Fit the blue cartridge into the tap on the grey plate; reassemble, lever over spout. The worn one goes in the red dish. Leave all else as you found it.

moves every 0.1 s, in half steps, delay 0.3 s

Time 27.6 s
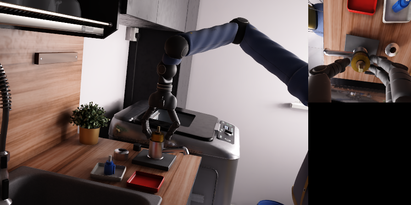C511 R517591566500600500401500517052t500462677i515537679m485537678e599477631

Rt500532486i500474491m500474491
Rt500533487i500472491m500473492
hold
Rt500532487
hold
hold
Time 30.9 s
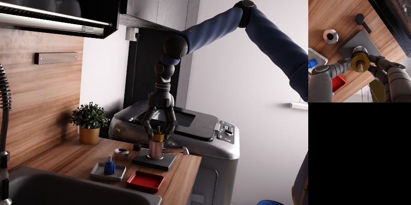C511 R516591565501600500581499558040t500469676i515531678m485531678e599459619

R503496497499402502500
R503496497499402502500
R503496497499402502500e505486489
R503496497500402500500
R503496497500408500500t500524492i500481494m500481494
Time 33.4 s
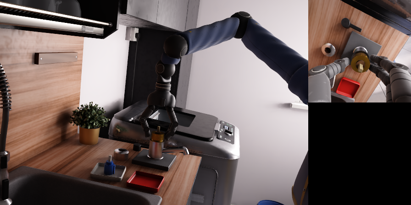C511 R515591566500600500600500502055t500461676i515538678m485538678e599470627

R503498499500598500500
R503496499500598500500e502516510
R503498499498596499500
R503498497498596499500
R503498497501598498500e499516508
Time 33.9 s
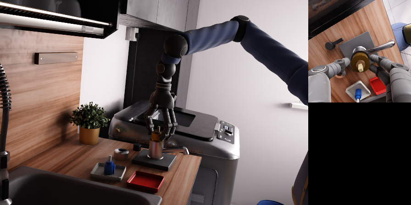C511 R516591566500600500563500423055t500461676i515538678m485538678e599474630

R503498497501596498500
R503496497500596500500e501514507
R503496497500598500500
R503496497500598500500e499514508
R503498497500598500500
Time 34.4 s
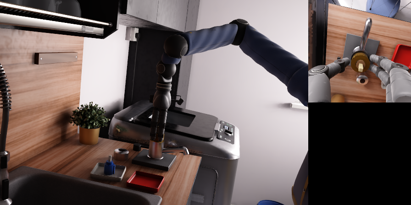C511 R516591566500600500479500402055t500461676i515538678m485538678e599478632

R502498494500598500500e500514506
R502498494498598499500
R502496496498596499500e498512504
R502498496500588500500t500505501i500494500m500494500
R502498494500568500500t500511501i500488500m500488500e500490496
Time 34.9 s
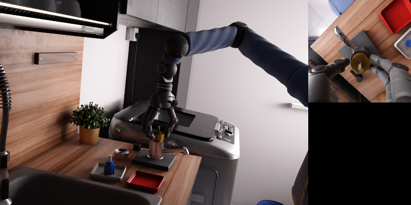C511 R516591566499600500410500456055t500461676i515538678m485538678e599481633

R502498496500544500500t500511500i500488500m500488500e504476491
R502494496500520500500t500504499i500497499m500497499
Rt500515494i500489496m500488496
Rt500527488i500480492m500478492
Rt500532486i500475491m500473491
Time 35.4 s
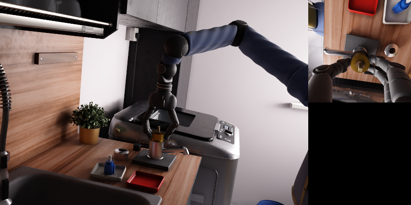C511 R516591566500600500401500516043t500466678i515532679m485532679e598480632

Rm500474491
Rt500533486i500473491m500472490
R502492496
R502490496
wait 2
R502490496500486500500
R502490496500466500500
R501490498500438500500e503492497
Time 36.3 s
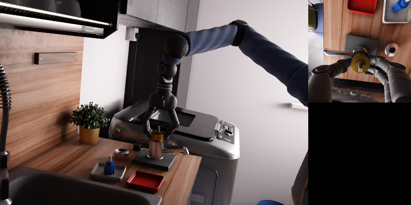C511 R517591566500600500401499516040t500469676i515531678m485532678e599479632

R501490498502416501500e504486495
R501490498502404501500e504488495
R501490498500402500500e503490497
R501490498500402500500e503490497
R501490498500402500500e503490497
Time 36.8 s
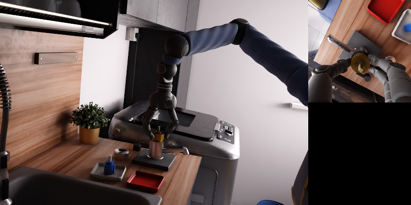C511 R517591566499600500406499467040t500469676i515531678m485532678e599477631

R501490498502402501500e502488494
R500490496502402501500e502488494
R500490496502404501500e502488494
R500490496500404500500e502486494
R500490496500402500500e502486494
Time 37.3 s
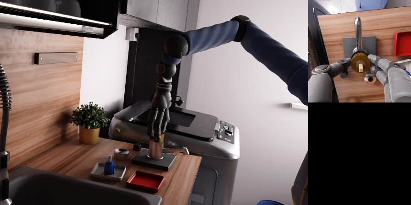C511 R516591566500600500468500405040t500469676i515531678m485531678e600474630

R500490496501402503500e502486494
R502490496501404503500e501486492
R502490496500402500500e499486491
R500490496500402500500e499486491
R502490494502402501500e499486491
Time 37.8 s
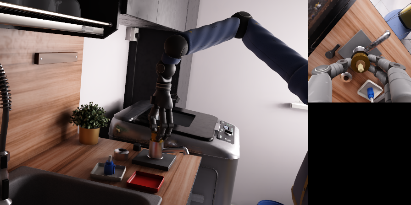C511 R516591566500600499554500416040t500469676i515531678m485531678e600470628

R502490494501404503500e502486490
R502490494499404502500e502484490
R502490494499402502500e502484490
R502490494502402501500e500484489
R502490494502402501500e502484490
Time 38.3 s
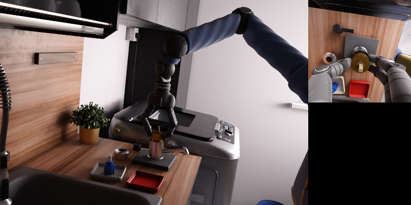C511 R515591566501600499599499490040t500469676i515531678m485531678e599466625

R502490494499402502500e504484491
R504490495499402502500e506484492
R504490495499404502500e504484491
R504490495500402500500e504484491
R503490497499404502500e504486491
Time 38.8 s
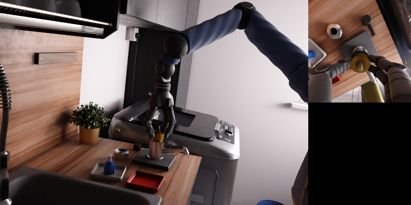C511 R516591565501600500570499572040t500469676i515531678m485531678e599460621

R503490497499402502500e506486492
R503490497499404502500e506486492
R503490497500404500500e504486491
R503490497500408500500t500523492i500481494m500480494
R503490497500428500500t500507498i500494499m500494499e503506508
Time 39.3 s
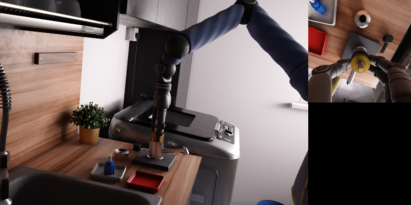C511 R516591565500600501487499599040t500469676i515531678m485531678e600455617

R503490497500456500500t500499500i500501500m500501500e503528525
R502492496500496500500t500498500i500502500m500502500e500544537
R502494496500530500500t500497500i500503500m500503500e497558544
R501496498498564499500t500496500i500504500m500503500e493570547
R501500498498586499500t500495500i500504499m500503499
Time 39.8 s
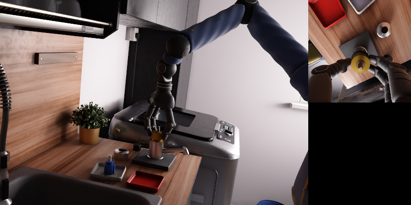C511 R516590565500600501432499574044t500467676i515533678m485533678e600455617

R499500497500596500500
R500498496501598498500i500502500
R500496496501598498500m500501500e496520509
R501498498500598500500
R501498498500596500500e498518510
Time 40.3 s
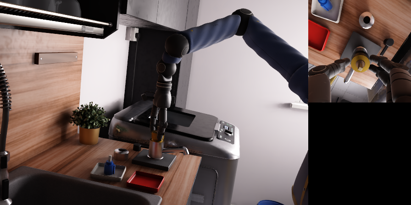C511 R516590565500600500493500600054t500461676i515538677m485538678e599467626

R500498500500596500500
R499496497500594500500e498506504
R501498498500594500500e502502501
R503496499500596500500
R503496499500598500500e499516508
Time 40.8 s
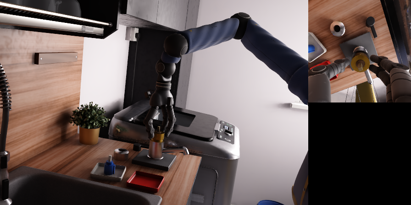C511 R516590565500600500574500568055t500461676i515539678m485538678e599471628

R502496501498598499500
R500498500498596499500e500518511
R501498498500596500500
R502496496501598498500
R503498499501596498500e501516509
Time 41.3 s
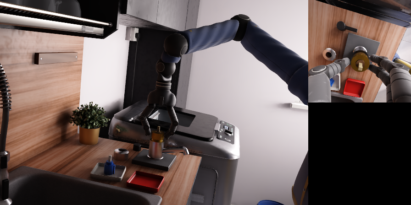C511 R516590566500600499599500485055t500461676i515539678m485538678e599473629

R503498499500598500500
R503496499500598500500
R505496498500598500500e501516509
R503496497500598500500
R503498497498596499500e501514507
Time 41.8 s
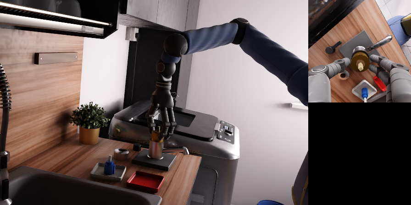C511 R516590566500600499550500414055t500461676i515539678m485538678e599477631

R503498497498596499500
R503496497500596500500
R503498497501596498500e498514506
R503498497501596498500
R502496494500598500500e498510504
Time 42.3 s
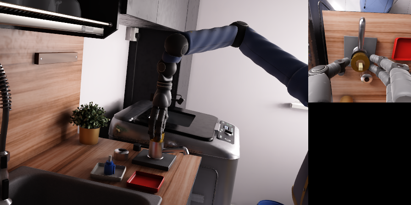C511 R516590566499600499463499407055t500461676i515539678m485538678e599481633

R502498494500598500500
R502498494500596500500e501502503
R502498496500588500500t500503500i500496500m500496500e503480493
R502494496500568500500t500511500i500488500m500488500e507464488
R502496496500548500500i500488500e507468488
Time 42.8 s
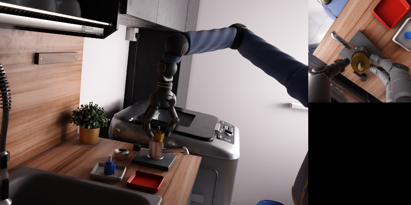C511 R517590566500600500404500471055t500461676i515539678m485538678e598483634

R502496496500524500500t500502500i500498500m500499500
Rt500512496i500491497m500490497
Rt500525490i500481493m500480493
Rt500532486i500475491m500474491
Rt500531487
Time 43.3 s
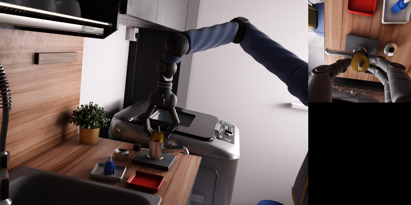C511 R516590566500600501401500517044t500466677i515533679m485534679e599476631

Rt500533487i500474491m500473491
R502496496t500532487
R502498496
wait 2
R501498498500486500500e504498502
R501496498500466500500
R501496498500438500500
R501496498500416500500e504494500
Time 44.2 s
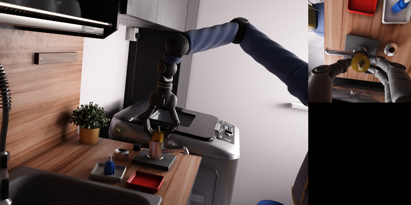C511 R517590566500600501401500516040t500469675i515531678m485532677e599477631

R501496498500404500500
R501496498502402501500e505488498
R501496498502402501500
R501496498500404500500e502488494
R501496498500404500500
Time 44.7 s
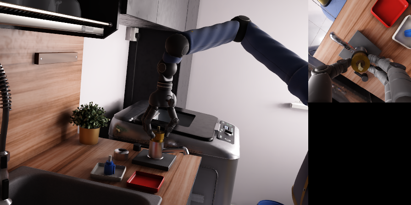C511 R517590566500600500409500458040t500469675i515531677m485532677e600474630

R500496496502404501500e502488494
R500496496502402501500
R500496496500402500500e500488494
R500496496500402500500
R502496496500402500500e501486492
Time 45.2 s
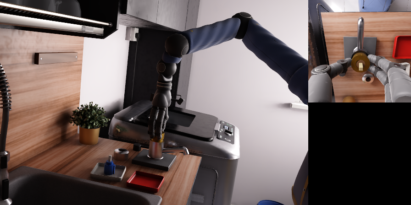C511 R516590566500600500476500403040t500469675i515531677m485531677e600470628

R502496496499402502500
R502496494501402503500e499486491
R502496494502402501500
R502496494502402501500e496484488
R502496494500402500500
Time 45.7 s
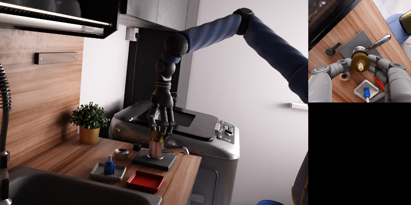C511 R516590566500600499561499421040t500469675i515531677m485531677e600466626

R502496494500402500500e500486489
R502496494500402500500
R504496495501404503500e501482487
R504496495499402502500
R504496495500402500500e501484487
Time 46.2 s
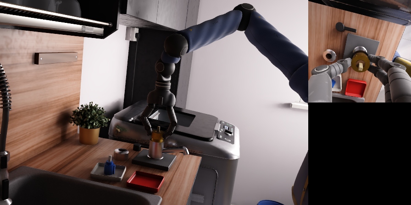C511 R515590566501600500600499499040t500469675i515531677m485531677e600461622

R504496495500404500500
R504496495501402503500e501484487
R504496495499402502500
R504496495500404500500e501484487
R503496497500402500500
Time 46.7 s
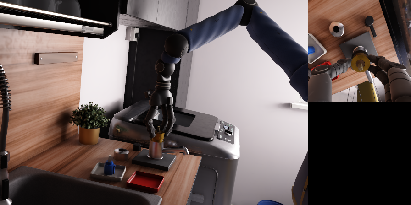C511 R516589565501600500563499577040t500469675i515531677m485531677e600456618

R503496497499402502500e504482486
R505496498499404502500
R503496497500408500500t500523492i500481495m500481495
R503496497500428500500t500507498i500494499m500494499e501508507
R503496497500458500500t500499500i500501500m500501500e502530527
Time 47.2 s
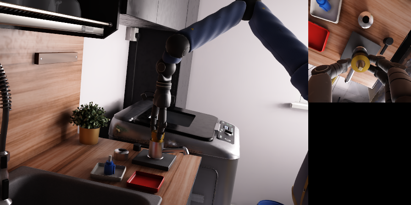C511 R516589565500600501478500598040t500469675i515531677m485531677e600450613

R503498497500494500500t500498500i500502500m500502500e499546539
R502498496500528500500t500497500i500503500m500503500e493560547
R500498496498564499500t500497500i500503500m500503500e493572553
R499498497498586499500t500497500
R501498498500598500500i500502500
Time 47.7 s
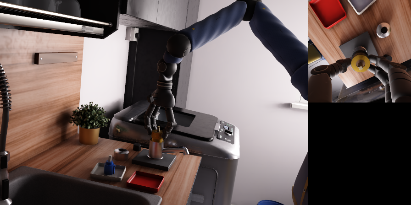C511 R516589565500600501434499575045t500467676i515533678m485534678e601453616

R500496496501600498500t500498501m500501500
R500498496501600498500t500498501e493522512
R498498499500600500500t500498501i500501500m500501500
R500498500500602500500e499520513
R500498500500602500500t500499500
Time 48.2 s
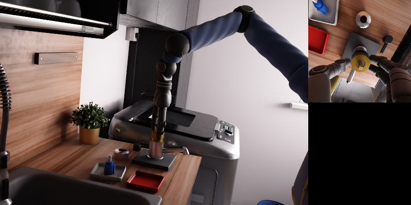C511 R516589565500600500503500600051t500463676i515537678m485537678e600464624

R501496498500600500500e498518510
R501498498500600500500
R501496498500600500500
R503498499501596498500e498520510
R501498498500594500500e501504503
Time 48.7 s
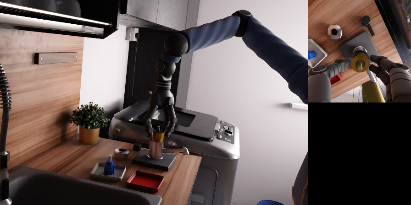C511 R516589566500600500582500557054t500461677i515537678m485538678e599469627

R503498499500592500500t500502500i500498500m500499500e502500501
R503496499500576500500t500510500i500490500m500490500
R502496496500554500500t500512500i500488500m500488500
R501498498500530500500t500504500i500498500m500497500
Rt500511497i500493498m500494498
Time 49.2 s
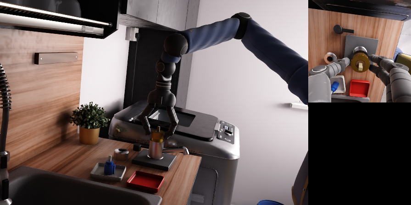C511 R516589566500600500596500472054t500461677i515537678m485538678e599471628

R501498498500502500500t500524491i500483494m500484494
Rt500534485i500473491m500474491
R503496497t500532486i500474491
R503496497t500534486i500472491m500473492
R503496497500496500500t500533486e501496498
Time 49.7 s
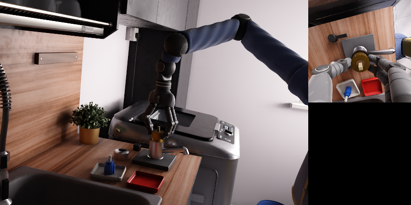C511 R515589566500600500586500448042t500468677i515532678m485532678e599473629

R503494497500482500500
R502492494500460500500
R502492494500432500500
R502492494502410501500e501486492
R502490494501400503500e503480488
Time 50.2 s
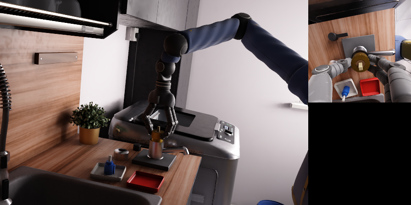C511 R515589566500600499590499456040t500469676i515531678m485531678e599472628

R502490494501398503500e502482490
R502490494500398500500e501484492
R502490494500398500500e501484492
R502490494501400503500e505484493
R504490495501400503500e505484493
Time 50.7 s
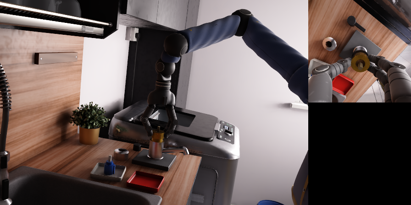C511 R516589565501600500593499537040t500469676i515531678m485531678e599468626

R503490497499402502500e506484492
R502490496499402502500e508484492
R503490497499400502500e507486494
R503490497499400502500e505488493
R502490496500400500500e505486493
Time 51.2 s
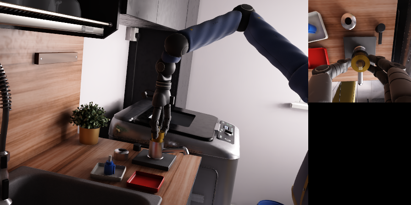C511 R516589565501600501527499596040t500469676i515531678m485531678e599463623

R502490496500408500500e506490496
R503494497500432500500e502514512
R503498499500456500500e502528522
R502500501500480500500
R501498498500494500500
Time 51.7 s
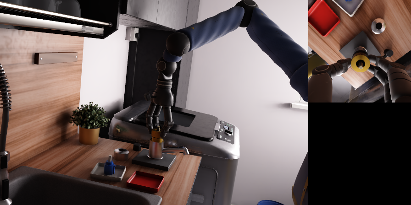C511 R516588565500600501443499582040t500469676i515531678m485531678e600458620

hold
hold
R503480497
R503462499
R501444498
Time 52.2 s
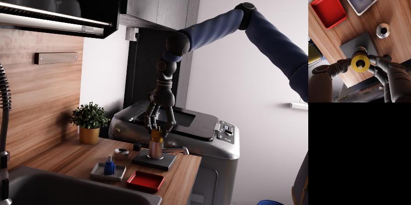C511 R516588565500600500432500574040t500469676i515531678m485531678e601461622

R503438499500502500500
R513446505500510500500
R527464513500520500500
R548494526501528498500
R562520539501532498500e550526542
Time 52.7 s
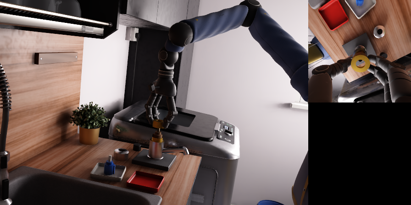C511 R517577565500600500434500575040t500469676i515531678m485531678e605457621

R567544541500534500500e551540549
R567556541500534500500e550548551
R564566538501530498500e543554548
R559574535501528498500e535576556
R550582530501526498500e526592558
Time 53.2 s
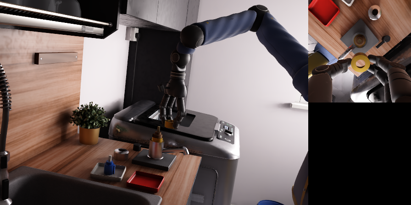C511 R531581575500600500456500590040t500469676i515531678m485531678e617461630

R544588525502524501500
R532590518502520501500
R520582508500516500500
R510562502e491552516
R504538500t500525491i500478493m500480493e496550516
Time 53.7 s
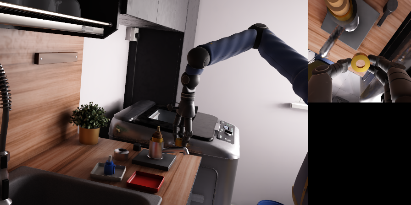C511 R544603584500600501479499598040t500469676i515531678m485531678e626480643

R503516499502500501500t500509498i500492499m500493499e501536513
Rt500499500i500501500m500501500
R502498496t500498500i500502500m500502500
Rt500498500i500503500m500503500
Rt500497500i500504500m500504500
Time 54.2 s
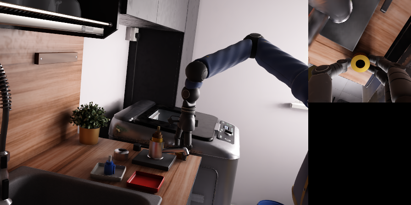C511 R546615585500600501485499599041t500468676i515532678m485531678e624491647

Rt500495500i500505500m500505500
hold
Ri500502500
hold
hold
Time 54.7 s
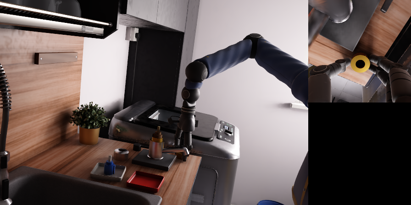C511 R546616585501600501485499599052t500462676i515537678m485537678e624491647

hold
hold
hold
R501498498
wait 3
R502478496
R502456496t500504500i500496500m500496500
R500428496499502502500i500495500m500495500
R496408494501506503500t500505500i500495500e528466494
R491400490503508503500i500498500m500498500e520456489
